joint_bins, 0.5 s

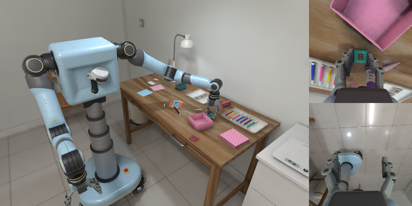R joints 29 0 86 0 -115 0, 508 -241 20, -5 0 -100, 0 -100 0, 104. L joints 20 54 63 50 -90 -91, 409 658 21, 0 0 -100, -94 -35 0, 38. Torso joints 403. Camera 1073 -269 755, -71 49 -50, 57 82 -1

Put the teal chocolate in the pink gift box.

128 128 128 128 128 128 255 129 142 161 143 103 212 87 128
